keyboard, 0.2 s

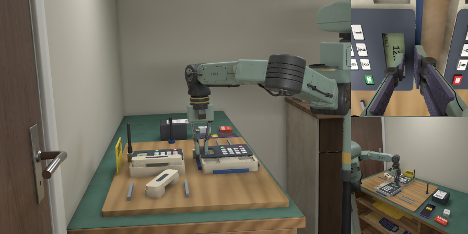R 69 373 1445, 0 100 0, -100 0 -2, 14. Base. Camera 436, -1 18 98, 100 5 0

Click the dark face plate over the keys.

> f1 z15
